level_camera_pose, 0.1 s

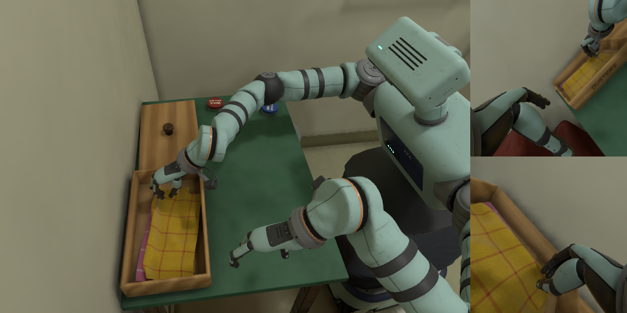R -174 669 462, -16 99 -2, -98 -16 -13, 9, tips 13 28 105, 18 50 105, 4 50 106. L 46 548 244, -9 100 -1, 99 9 13, 78, tips 13 7 104, 18 -83 106, 3 -85 105. Base. Camera 723, 0 75 66, 100 0 0
R457667366484599498402484487009t500500500i500500500m500500500 L512637311491600499599509513078t500500500i500500500m500500500 B500500500

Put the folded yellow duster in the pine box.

R457668366484599498402484487017t500494500i500506500m500507500 Li500498499
